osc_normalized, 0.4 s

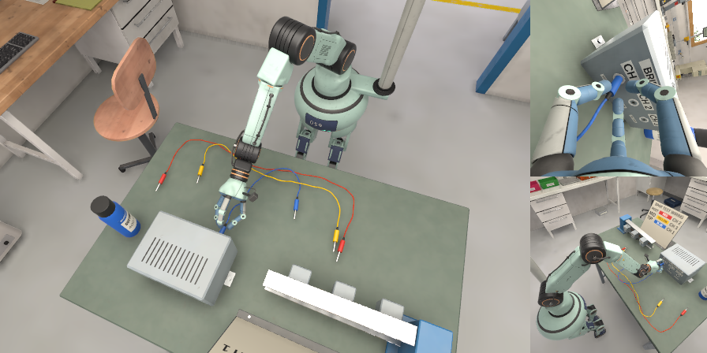R 704 -144 89, 91 0 -42, 22 -85 47, 25, tips 0 -21 146, 17 10 145, -18 9 146. Base. Camera 955 168 1005, -43 -24 -87, -38 92 -7

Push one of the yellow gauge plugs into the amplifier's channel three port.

[-0.373, -0.278, 0.196, -0.006, 0.078, 0.077, 0.54, 0.000, -0.006, 0.000, 0.007, 0.005, 0.001, 0.000, 0.000, 0.000, 0.000, 0.000, 0.000]
